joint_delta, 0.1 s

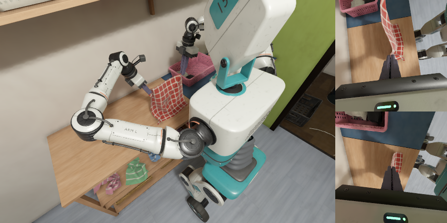R joints 140 35 -126 101 -47 70 143, 447 -133 234, 6 20 -98, -100 7 -5, 2. L joints 116 44 -99 97 123 -78 -43, 463 118 229, 1 -39 -92, -100 7 -4, 2. Torso joints 302. Base. Camera -118 419 773, 54 -38 -75, -66 -75 -9

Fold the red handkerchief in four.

R477488488486470468492498 L492484473482476536477498 T499 B500500500
